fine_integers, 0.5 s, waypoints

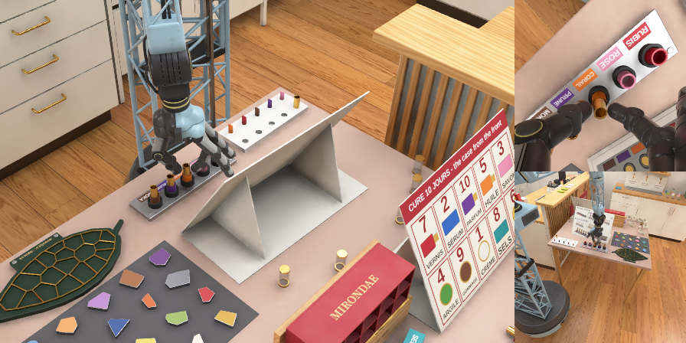R 473 -437 918, 4 5 -100, 63 77 7, 19, tips 0 -23 176, 30 105 172, 0 20 178, -30 98 175. Base. Camera 1418 -1150 1982, -52 52 -68, 69 72 2
47337,-43686,91804,10521,29322,939,1911,0,-2276,17578,3034,10477,17240,0,1966,17767,-3034,9785,17494,0,0,0

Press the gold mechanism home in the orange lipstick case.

47402,-43624,93351,10708,29256,870,2284,0,-2521,17587,3034,11798,16364,0,2091,17785,-3034,12248,15935,0,-2,0
